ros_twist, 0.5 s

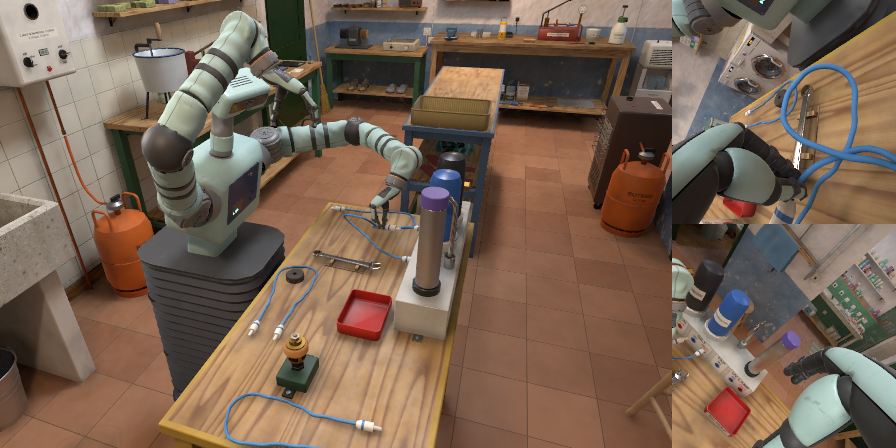R 371 -163 1345, 0 0 -100, 100 0 0, 81, tips 13 -10 103, 18 89 104, 3 90 105. L 527 76 965, 16 -15 -98, 69 73 0, 0, tips 15 -31 106, 18 -46 107, 6 -42 106. Base. Camera 771 -1090 1662, -27 82 -50, 95 30 -2

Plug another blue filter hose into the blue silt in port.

right_twist: {linear: {x: 0.000, y: 0.000, z: 0.000}, angular: {x: 0.00, y: 0.00, z: 0.00}}
right_gripper: {position: 0.081}
right_thumb: {thumb_x: 0.000, thumb_y: 0.000, thumb_z: 0.000}
right_index: {index_x: 0.000, index_y: 0.000, index_z: 0.000}
right_middle: {middle_x: 0.000, middle_y: 0.000, middle_z: 0.000}
left_twist: {linear: {x: 0.039, y: -0.017, z: -0.071}, angular: {x: -0.03, y: -0.02, z: 0.67}}
left_gripper: {position: 0.000}
left_thumb: {thumb_x: -0.001, thumb_y: 0.008, thumb_z: 0.006}
left_index: {index_x: 0.002, index_y: -0.002, index_z: 0.002}
left_middle: {middle_x: 0.000, middle_y: -0.002, middle_z: 0.003}
cmd_vel: {linear: {x: 0.000, y: 0.000}, angular: {z: 0.000}}
